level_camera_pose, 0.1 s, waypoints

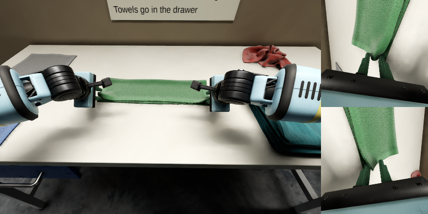R 186 387 426, 0 75 67, 2 -67 75, 24. L -241 385 443, 2 74 67, -2 67 -74, 24. Base. Head 0 46. Camera 1216, 0 72 70, 100 0 0
R546597356500575567502433575024 L440596361502574567498567426024 B500500500 E500500

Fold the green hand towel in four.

R547596355499574567502433574024 L440595360502574567498567426024 E500499
